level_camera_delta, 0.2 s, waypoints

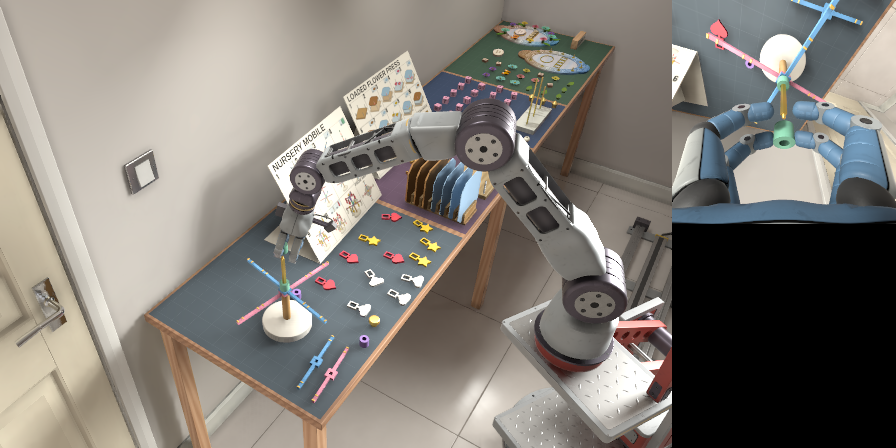R -112 997 1079, -24 97 5, -22 -1 -98, 18, tips 18 -17 131, 18 17 131, -18 18 131, -18 -18 131. Base. Camera 2047, 0 64 76, 100 0 0

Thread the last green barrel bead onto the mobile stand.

R497512500500500501501t500500500i500500500m500497498r500503498 B500500500
